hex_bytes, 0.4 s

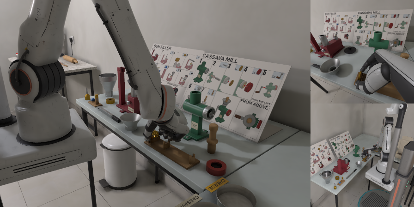R 1 397 762, -37 82 44, 76 0 65, 21, tips 21 37 177, 21 97 178, 9 61 106, -14 57 94, -30 56 85. Base. Camera 435, 0 35 94, 100 0 0

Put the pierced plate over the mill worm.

800800800800800800F7B8098417F08077B67F38027F87DF8017FF7DD7F67FF7E3800800800
